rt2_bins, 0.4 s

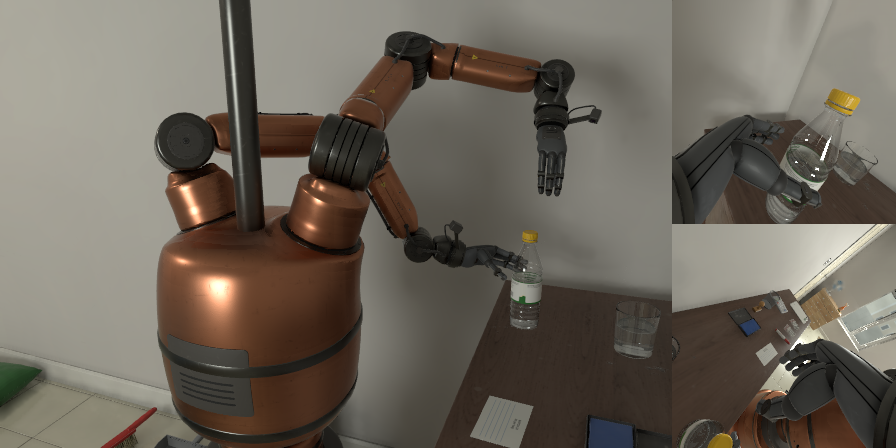R 290 -498 335, 1 0 -100, -100 -10 -1, 55, tips 12 5 104, 18 73 105, 3 73 105, -11 74 102. L 366 -424 122, -29 -90 -34, -95 31 -1, 81, tips 13 10 103, 18 -89 104, 3 -90 105, -11 -90 102. Camera -902 -571 617, 87 39 -30, 40 -91 -3

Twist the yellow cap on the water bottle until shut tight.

0 127 128 128 128 128 128 79 128 128 128 128 128 128 128 128 128 128 128 128 141 170 148 128 128 128 0 128 128 128 128 128 128 128 128 128 128 128 128
